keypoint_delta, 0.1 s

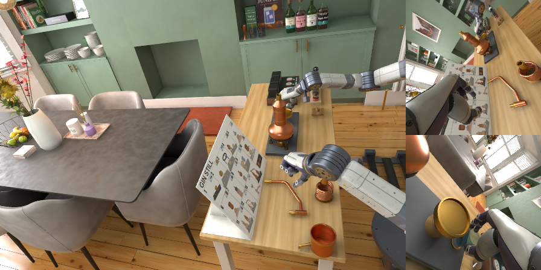R 274 818 1270, -7 95 32, -94 -17 30, 35, tips 15 21 124, 24 70 125, 6 72 125, -10 43 56, -22 42 51. L 154 686 635, -33 94 10, 10 14 -99, 14, tips 15 -26 124, 16 -67 126, 6 -44 74, -10 -40 66, -21 -39 59. Base. Camera 899, -13 58 81, 98 21 0

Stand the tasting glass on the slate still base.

R498510500488497504515503495t500518496i499493498m500491497r500500500l501499500 L500500500500499504500501496t500500500i500499499m499499500r500500500l500500500 B500500500
